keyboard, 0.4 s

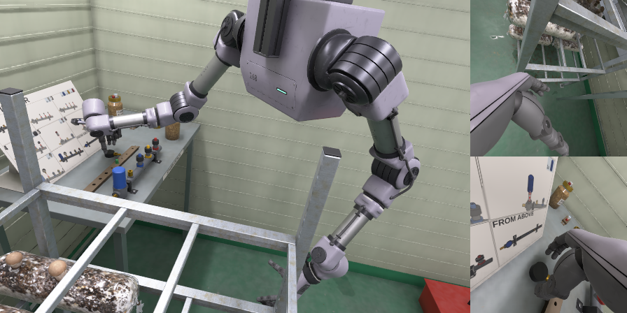R -452 622 1102, 9 100 0, -5 0 100, 62, tips 15 8 124, 24 85 125, 5 85 125, -11 40 66, -27 37 60. L 205 788 636, -68 44 58, 22 -64 74, 96, tips 15 12 123, 26 -105 124, 5 -106 125, -16 -106 122, -40 -102 103. Base. Camera 1546, 6 48 88, 99 -13 0

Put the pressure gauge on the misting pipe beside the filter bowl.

R> f24 w1 q1 x6 thumb 1 5 0 index 0 -5 0 middle 0 -2 0 ring 0 0 1 little 0 1 0
